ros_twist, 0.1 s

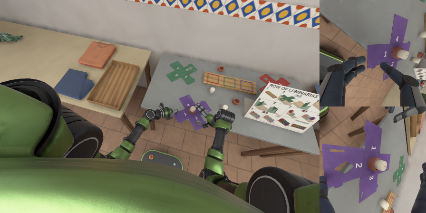R 491 -178 82, 43 57 -71, 43 56 71, 126, tips 0 -103 127, 12 103 128, -12 103 128. L 452 13 70, 35 -43 -84, 49 -67 55, 33, tips 0 26 146, 12 -24 146, -12 -24 146. Base. Camera 92 17 908, 43 12 -90, 27 -96 0

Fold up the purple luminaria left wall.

right_twist: {linear: {x: 0.000, y: 0.000, z: 0.000}, angular: {x: 0.00, y: 0.00, z: 0.00}}
right_gripper: {position: 0.126}
right_thumb: {thumb_x: 0.000, thumb_y: 0.000, thumb_z: 0.000}
right_index: {index_x: 0.000, index_y: 0.000, index_z: 0.000}
right_middle: {middle_x: 0.000, middle_y: 0.000, middle_z: 0.000}
left_twist: {linear: {x: -0.023, y: -0.051, z: -0.019}, angular: {x: 0.09, y: 0.08, z: -0.05}}
left_gripper: {position: 0.032}
left_thumb: {thumb_x: 0.000, thumb_y: 0.000, thumb_z: 0.000}
left_index: {index_x: 0.000, index_y: 0.000, index_z: 0.000}
left_middle: {middle_x: 0.000, middle_y: 0.000, middle_z: 0.000}
cmd_vel: {linear: {x: 0.000, y: 0.000}, angular: {z: 0.00}}
